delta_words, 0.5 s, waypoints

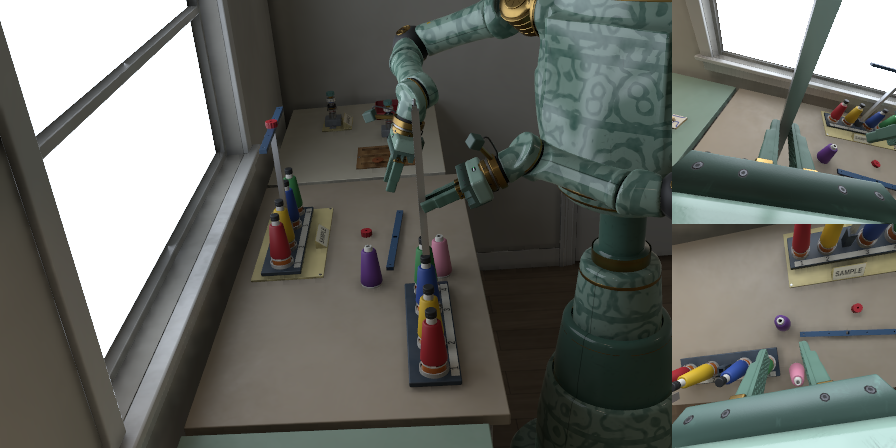R 47 684 1542, -34 94 -1, -3 0 100, 42. L 108 635 1313, -92 38 4, 5 0 100, 13. Base. Camera 936, -5 45 89, 99 11 0

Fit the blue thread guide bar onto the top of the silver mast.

R right 3 down 50 away 54 tipnear 6 cw 29 tipright 6 L left 1 down 64 away 5 cw 1 close 6 B500500500
